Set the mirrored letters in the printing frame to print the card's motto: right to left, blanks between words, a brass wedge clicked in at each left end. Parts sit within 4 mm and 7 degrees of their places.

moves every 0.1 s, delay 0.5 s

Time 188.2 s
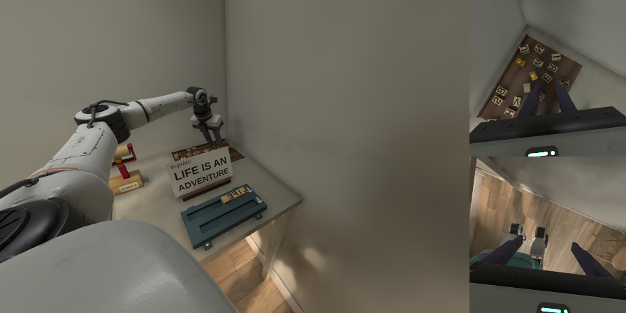C534 R571561235500600500571500429128e609505171 L480599422518595527593493463039e425538342 E545534

B520500500
hold
hold
hold
hold
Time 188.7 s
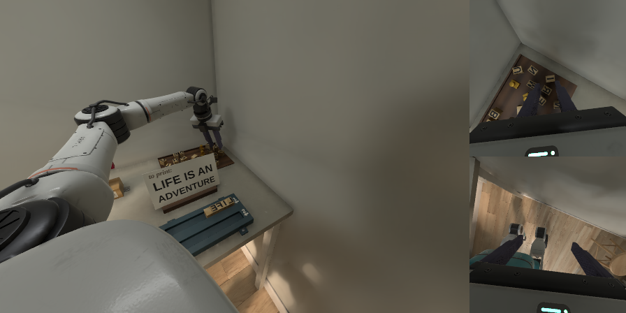C534 R571561235500600500571500429128e609505171 L480599421518595527593493463039e425538341 E545534

hold
hold
L500510499
L500520499
L500522500
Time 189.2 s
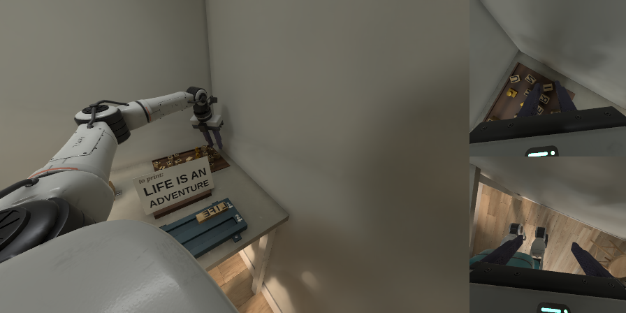C534 R571561235500600500571500429128e609505171 L480599422518595527593493463039e425538342 E545534

L501518500
L501513500
L500508500500501500461
hold
hold
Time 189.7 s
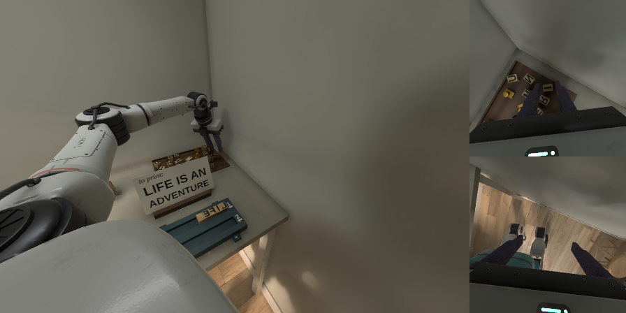C534 R571561235500600500571500429128e609505171 L480604421518595527593493463039e425539341 E545534

hold
hold
hold
hold
hold
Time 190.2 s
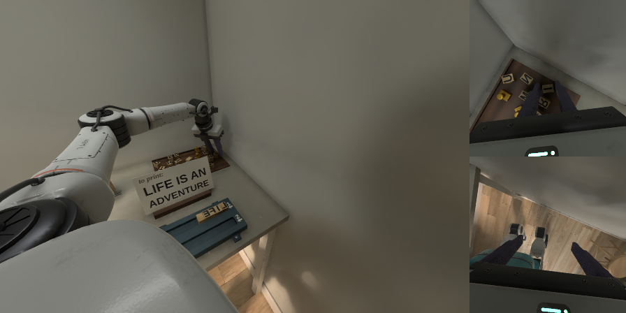C534 R571561235500600500571500429128e609505171 L480609421518595527592493462037e425541342 E545534

L500486500
L500471497500497500500
L498460486500485500500
L496456474499473499500
L495457464499467499500
L495461458499465499500
L494464455499465499500
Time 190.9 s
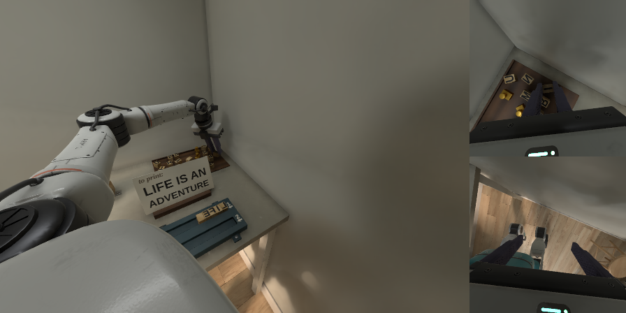C534 R571561235500600500571500429128e609505171 L480607421518595527592493462027e425540341 E545534

L493465453499465498500
L494468451499465499500
L494473450499466499500
L496482458500473500500e503492501
L497491467499480500500e502490500
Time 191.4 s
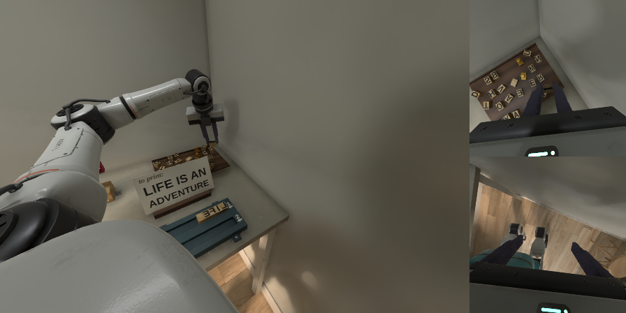C534 R571561235500600500571500429128e609505171 L478584406505594533599491510027e418537338 E545534

L498495471499482500500e500485498
L498495471499483500500e499480496
L496500461500477499500e497478493
L494509449500469499500e497479493
L494518445500466499500e500486496
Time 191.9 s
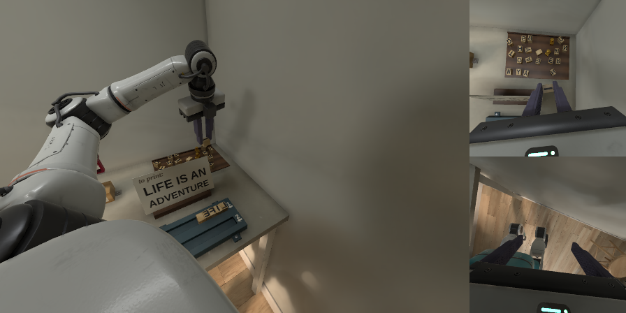C534 R571561235500600500571500429128e609505171 L475568379487594532572487568027e417533337 E545534

L495528447500465499500e503495500
L496536451500465500500
L497541454500465500500
L497543457500465499500
L497543460501466499500
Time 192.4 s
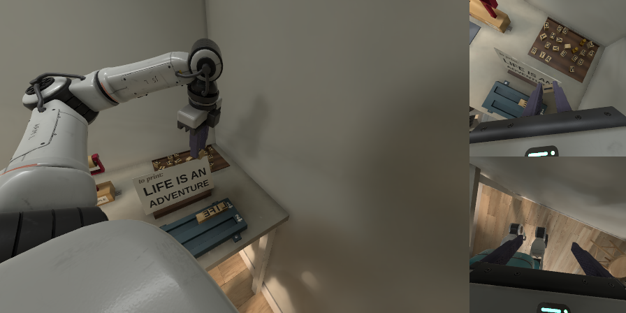C534 R571561235500600500571500429128e609505171 L473569357475594524534486593027e417523335 E545534

L498538469500473500500
L500529481500483500500e502514505
L500517492500491499500
L500507498
hold
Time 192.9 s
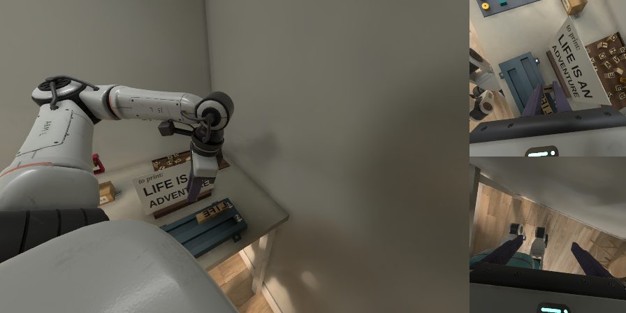C534 R571561235500600500571500429128e609505171 L470590331465594505469483594027e419523336 E545534

hold
hold
L499508501
L499515502500499500500
L501513499
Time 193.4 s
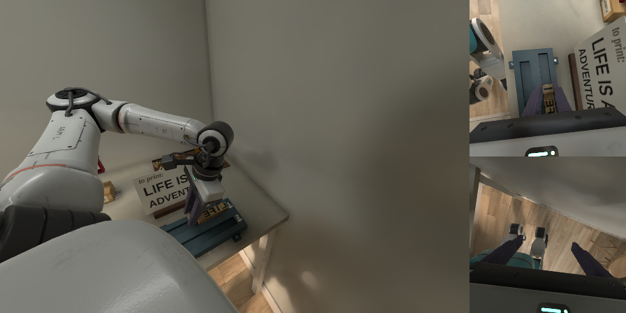C534 R571561235500600500571500429128e609505171 L470601324465594497448483584027e420529338 E545534

L502506497
L501504498495500496500
L500506500489500493500e478521490
L502505502491500494500e485517493
L504503503497500498500
hold
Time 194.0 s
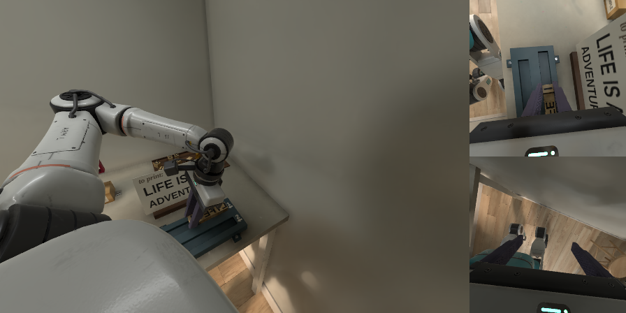C534 R571561235500600500571500429128e609505171 L470606324465594497448483584027e421530338 E545534

hold
hold
hold
L501501500500500500510
L501501501500500499509
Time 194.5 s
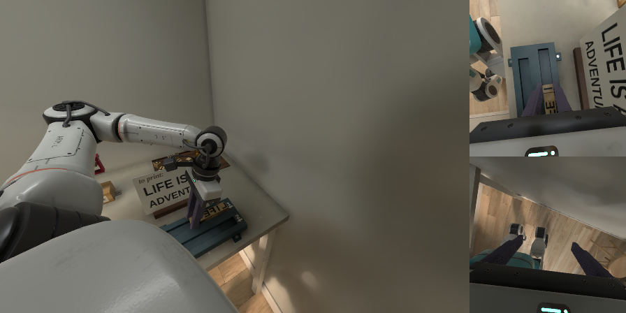C534 R571561235500600500571500429128e609505171 L470608324471595487447495585027e416535336 E545534

hold
hold
hold
hold
L500498500
L500489500
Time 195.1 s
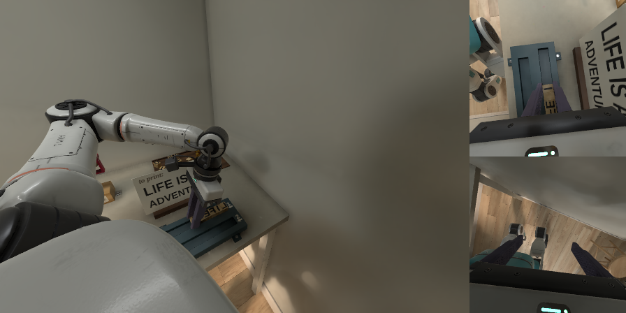C534 R571561235500600500571500429128e609505171 L471608325471595487447495585027e416535337 E545534

L500480499
L500478499500500500503
L499481500
L499488500
L500496500
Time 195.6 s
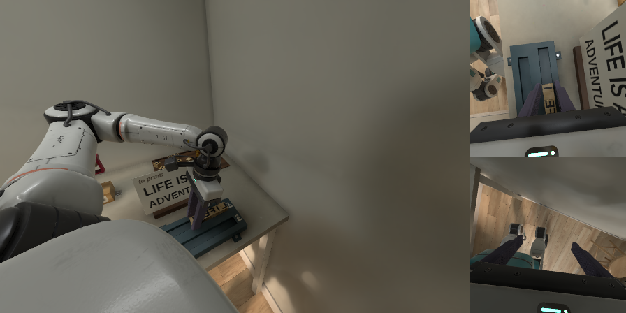C534 R571561235500600500571500429128e609505171 L471608325471595487447495585036e416535336 E545534

hold
hold
hold
hold
B495500500
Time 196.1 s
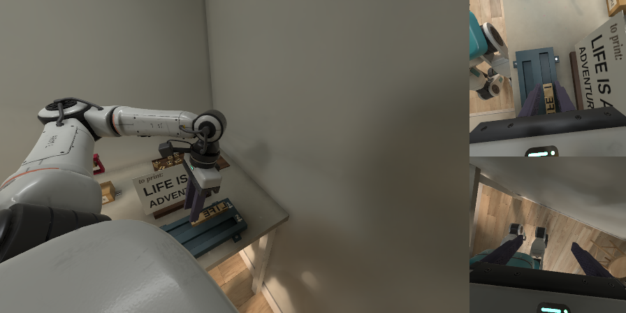C534 R571561235500600500571500429128e609505171 L471598325472595488447495585039e415534336 E545534

B483500500
B468500500
B456500500
B453500501
B458500501
B470500500
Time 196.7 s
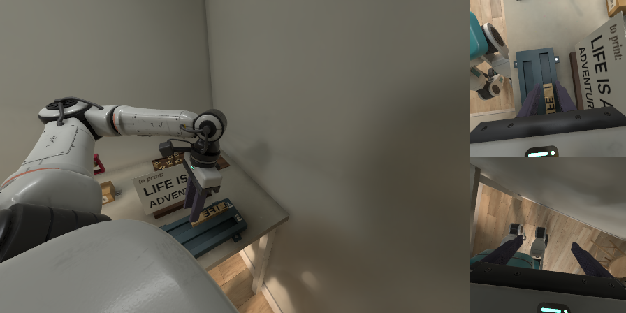C534 R571561235500600500571500429128e608505171 L471598325471595487447495585039e415534336 E545534

B487500500
hold
hold
hold
hold
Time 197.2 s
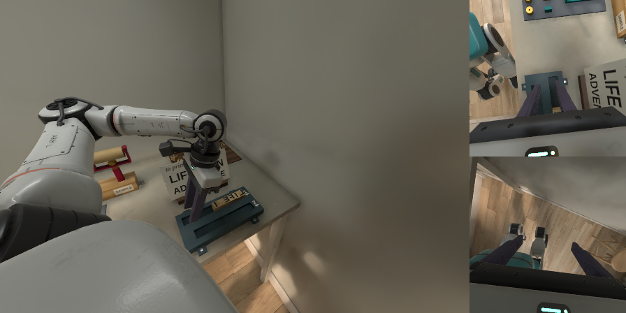C534 R571561235500600500571500429128e608505170 L471598325471595488447495585039e414534335 E545534

hold
hold
L499495505500491499500
L498489511500481498500
L496484516499473497500
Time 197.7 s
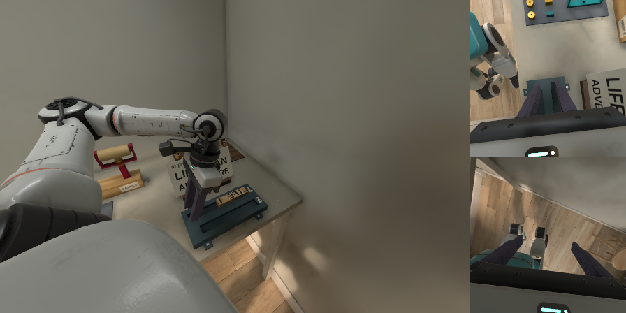C534 R571561235500600500571500429128e609505171 L471598325471595488447495585039e415534336 E545534

L496481520499467496500
L496479522501464496500
L496479523501464497500
L497479524501464497500
L497479524502464497500
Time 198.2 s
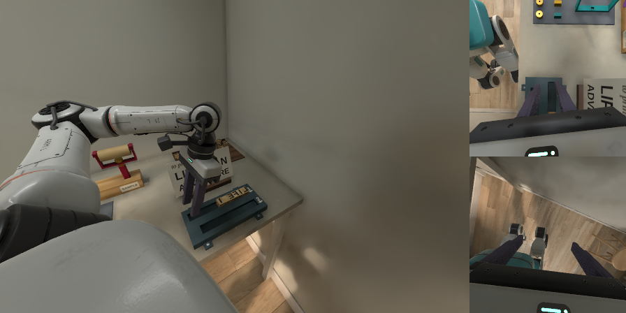C534 R571561235500600500571500429128e609505171 L470595328477596482431497573039e412535334 E545534

L496480525503464498500
L495482527503464498500
L495483528503464498500
L494484529503464499500
Re500500500 L494486531504464499500e500505499
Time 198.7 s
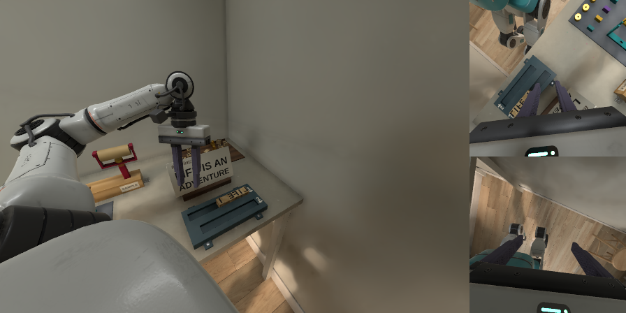C534 R571561235500600500571500429128e609505171 L468583341501597474401504511039e404542328 E545534

L493489533504464499500
L492493534504464500500
L491497534504463501500
L490500534504463501500
L490503534504464501500
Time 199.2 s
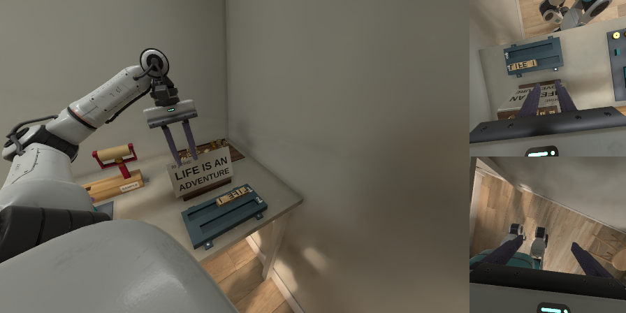C534 R571561235500600500571500429128e609505171 L465573356519597487417508444039e401544325 E545534

L489506534503464502500
L489508533503464503500
L489510532503464503500
L488512532503465503500
L487517538502474502500
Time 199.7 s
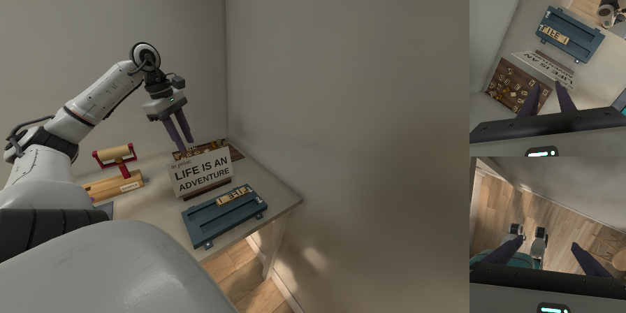C534 R571561235500600500571500429128e609505171 L460571375520598509473514405039e401545325 E545534

L486522545501485501500
L485526549501494501500
L485527551e520486513
L485528551501500500500e526485517
L485526549e534487521
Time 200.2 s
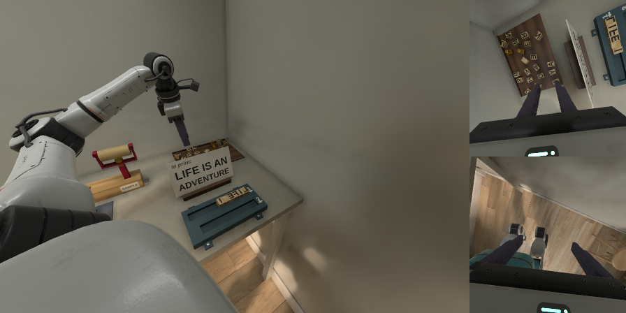C534 R571561235500600500571500429128e609505171 L454576394504597522538519409039e404541328 E545534

L489525538
L493520526
L497513514
L500505505
hold
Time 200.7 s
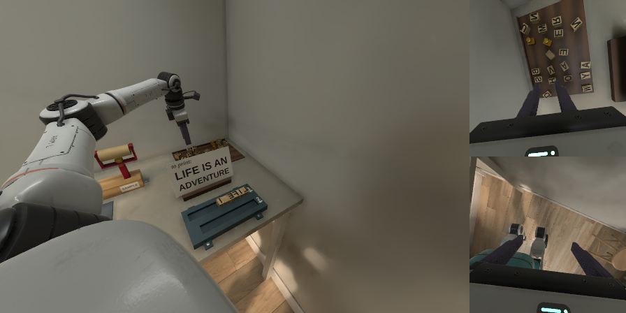C534 R571561235500600500571500429128e609505171 L445591422501598522546519413039e415534336 E545534

L500500500
hold
hold
hold
L500510500
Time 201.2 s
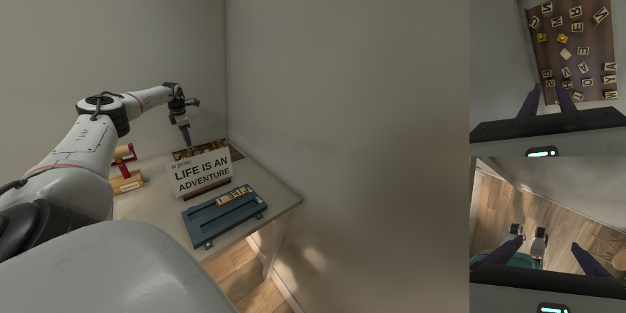C534 R571561235500600500571500429128e609505171 L442599431501597522546519413039e427533342 E545534

L500520500500501500500
L500522500
L500518500
L500512500
L500507500500500500461
L500503500
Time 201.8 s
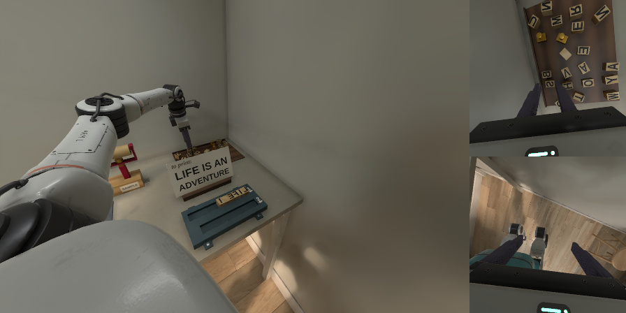C534 R571561235500600500571500429128e609505171 L442602431501597523546520413039e427534342 E545534

hold
hold
hold
hold
hold
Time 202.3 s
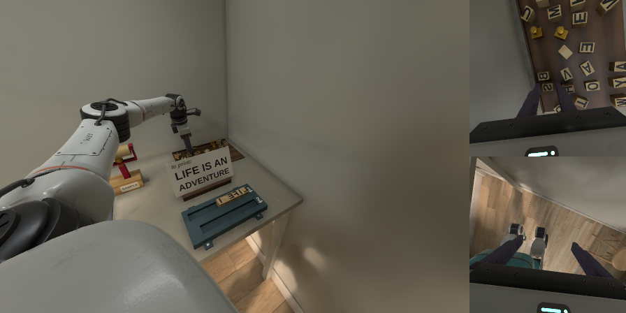C534 R571561235500600500571500429128e609505171 L442609431501597523545520413039e427537342 E545534

hold
L500486500
L501472498500502500500
L507465488499515500500
L513465476498528500500
L517468467497534500500
L519473462497535500500
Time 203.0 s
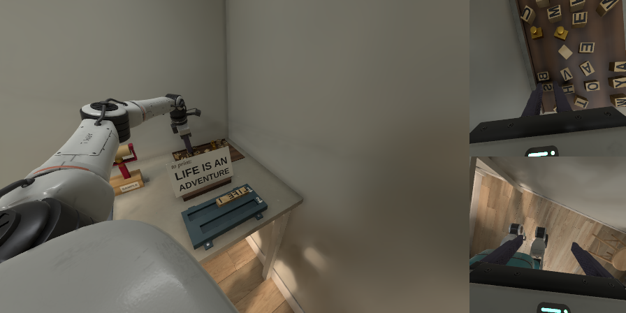C534 R571561235500600500571500429128e609505171 L442609431501597523545520413027e427537342 E545534

L520476460496535500500
L519476459496535500500
L519476459497535501500
L519476458497536501500
L519477458496536502500
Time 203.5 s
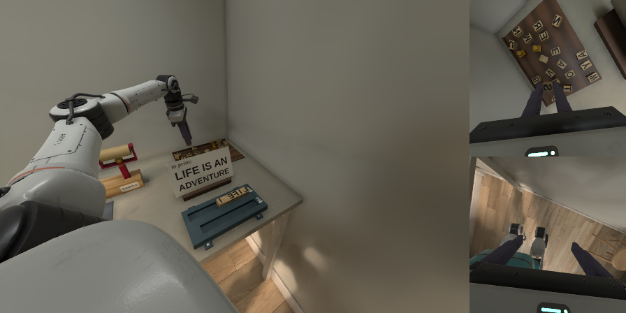C534 R571561235500600500571500429128e609505171 L447592422509598519511518402027e418534338 E545534

L520478458497535502500
L520480457497535502500
L519483456497535502500e502492500
L520488455498536502500
L520494455498536503500
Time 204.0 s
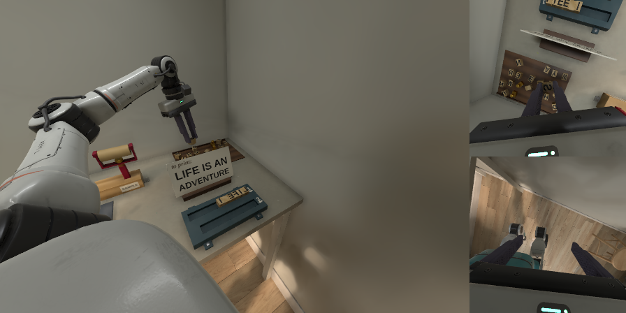C534 R571561235500600500571500429128e609505171 L458578400516599506447514416027e412535334 E545534

L519506456498535503500
L519517458499535503500
L517526462499535503500
L515532466499535503500
L514536469499535502500
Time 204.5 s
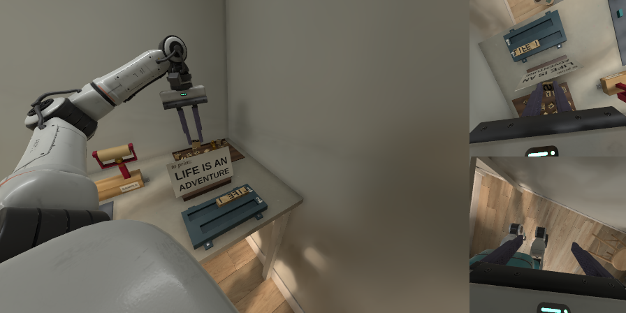C534 R571561235500600500571500429128e609505171 L468568376511599494406508468027e412533333 E545534

L513537471500535502500
L513538473501535501500
L512537475501533501500e507498504
L508531482501524501500
L505523490501514500500
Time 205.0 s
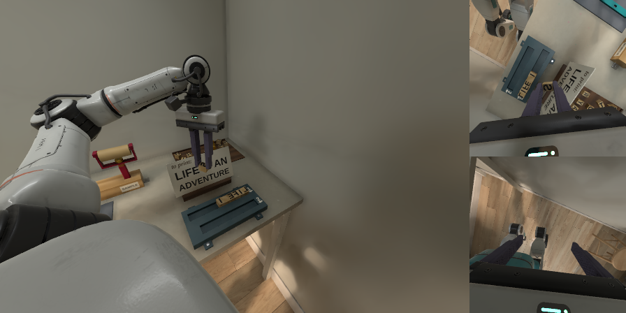C534 R571561235500600500571500429128e609505171 L478580353496599491409500541027e413533334 E545534

L502514496500507500500
hold
L500501501
hold
L500500500
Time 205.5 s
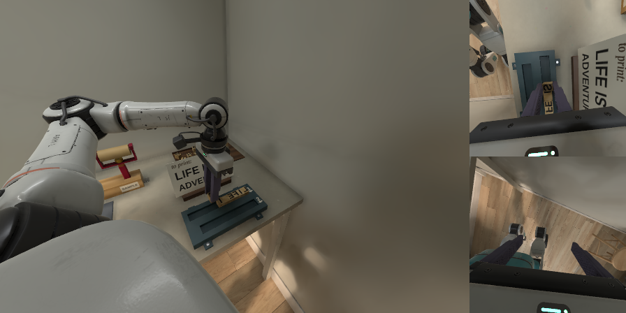C534 R571561235500600500571500429128e609505171 L484599340489599497445496584027e416534337 E545534

hold
hold
hold
L499509501
L499516501
L500513499
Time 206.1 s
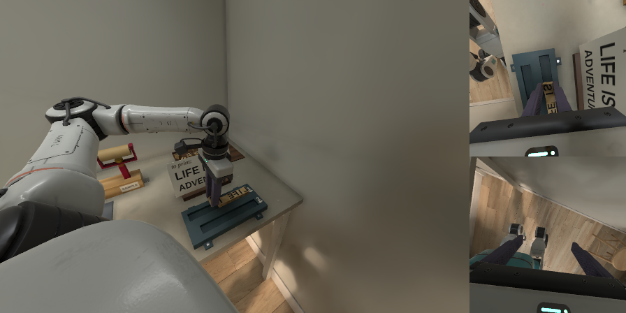C534 R571561235500600500571500429128e609505171 L485601340489599497448496586027e417534337 E545534

L502506497499500499500
L501505498495500496500
L500506502490500493500
L502505503492500495500
L503503503
L503503503
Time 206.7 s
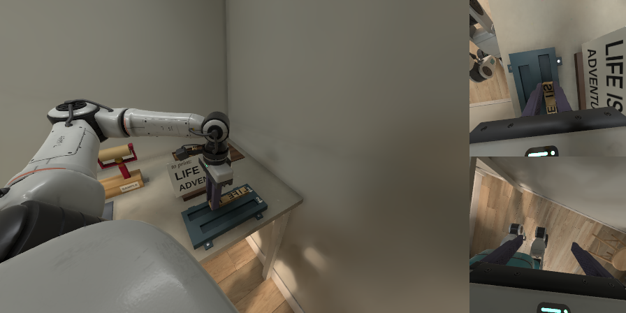C534 R571561235500600500571500429128e609505171 L484605340489599497448496586027e417535337 E545534

hold
hold
L502503501501500500510
L502502501501500500509
hold
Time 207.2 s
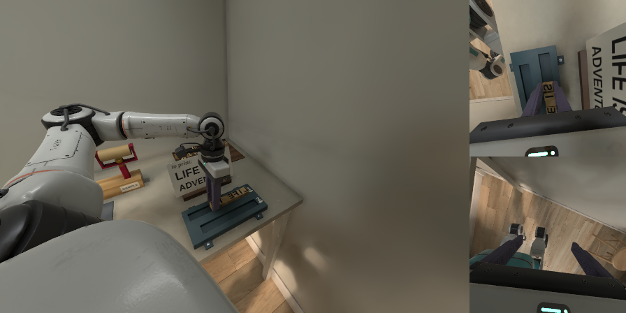C534 R571561235500600500571500429128e609505171 L485608340495599487448509585027e414537336 E545534

hold
L500498500
L499487500
L499474502500501500500
L495462510500507499500
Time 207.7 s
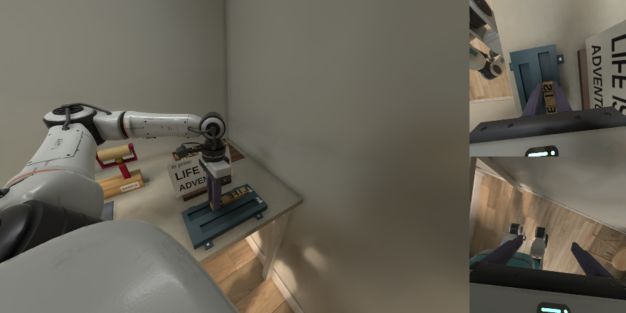C534 R571561235500600500571500429128e609505171 L485608340495599487449508585028e415537336 E545534

L490454518501513499500
L486453524502515499500
L484455528502515500503
L482459533502514500500e502490500
L480465537502514499500e502491500
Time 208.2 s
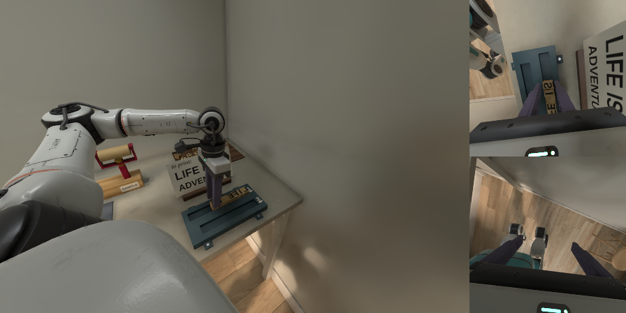C534 R571561235500600500571500429128e609505171 L485602341495599488449508586036e415536336 E545534

L476475542502515499500e502493500
L474486546502515500500e502493500
L474498549502515499500e501496500
L474508549503515499500
L474518548503515499500
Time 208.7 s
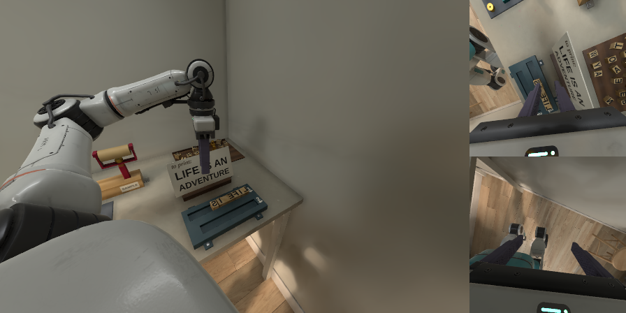C534 R571561235500600500571500429128e609505171 L477577355495600492474506596036e414533335 E545534

L476526546502515499500
L478532543502515499500
L479536540503515499500
L480539537503514499500
L482539534502513499500
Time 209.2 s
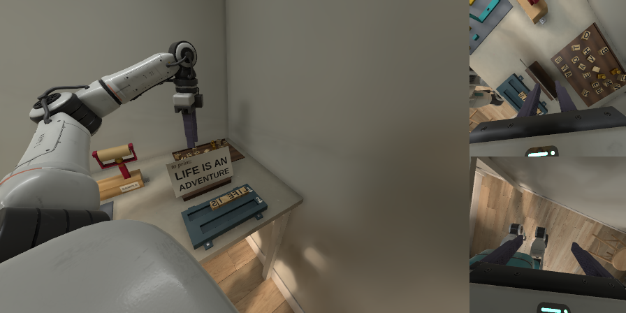C534 R571561235500600500571500429128e609505171 L464571380497600496502504600039e414530335 E545534

L487533526502510499500
L492524517502507499500
L496513508
hold
hold
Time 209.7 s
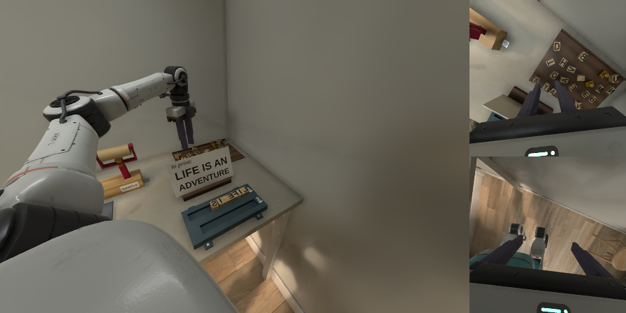C534 R571561235500600500571500429128e609505171 L451588403499600499530502595039e418532337 E545534

hold
B505500500
B517500500
L501501501 B532500500
B543500500
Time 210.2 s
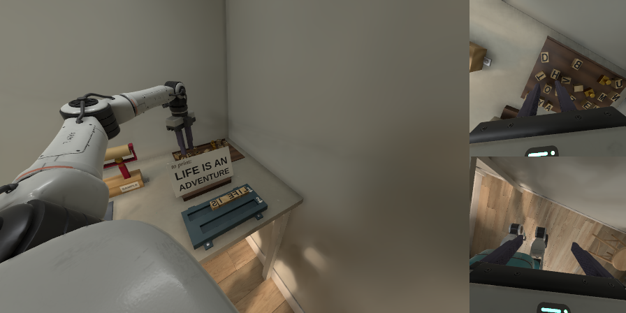C534 R571561235500600500571500429128e609505171 L447599410501600500541500591039e421534340 E545534

B547500500
B541500500
B528500500
B512500500
hold
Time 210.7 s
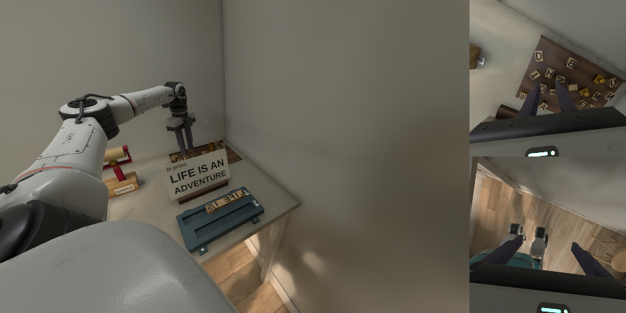C534 R571561235500600500571500429128e609505172 L447599411501600501541499591039e421534340 E545534

hold
hold
hold
hold
hold
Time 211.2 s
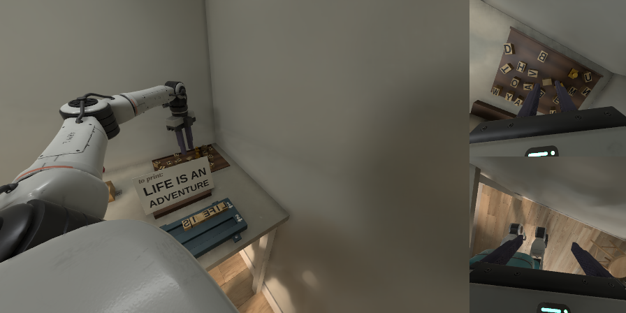C534 R571561235499600499571500429128e608505171 L447599410500600500541500591039e421534339 E545534

L500511500
L501522501
L500524501
L501520501
L500514500
